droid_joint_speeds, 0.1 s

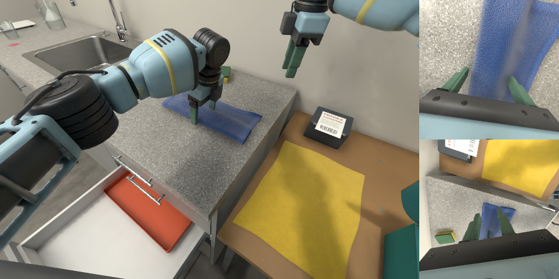R joints 133 9 -88 41 97 -105 -57, 649 -134 627, 0 1 -100, -100 -1 0, 36. L joints 114 5 -81 49 75 -97 -76, 654 85 462, 6 11 -99, 88 -48 0, 88. Torso joints 400. Base. Head 7 47. Camera 195 10 831, 68 8 -73, 12 -99 0

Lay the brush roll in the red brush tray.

[0.00, -0.01, 0.00, -0.02, 0.00, 0.00, -0.01, 0.67, -0.03, -0.02, -0.01, -0.04, -0.02, 0.03, -0.01, 0.20, 0.000, 0.000, 0.000, 0.00, 0.00, 0.00]
